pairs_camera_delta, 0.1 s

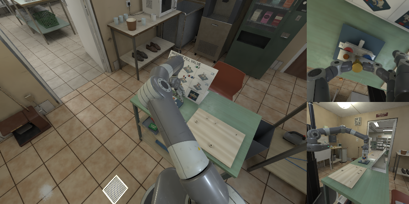R 130 -58 1020, 0 62 78, 93 28 -22, 20, tips 0 -24 158, 30 98 175, 0 19 160, -30 98 175. Base. Camera 878, 0 -62 -78

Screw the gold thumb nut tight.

position x=+0 y=+2 z=-1 rotation rx=+0.0 ry=+16.5 rz=+20.6 grip=-14 thumb thumb_x=+0 thumb_y=+7 thumb_z=-3 index index_x=+0 index_y=+0 index_z=+0 middle middle_x=+0 middle_y=-11 middle_z=-6 ring ring_x=+0 ring_y=+0 ring_z=+0 | base forward=+0 left=+0 turn_left=+0.0
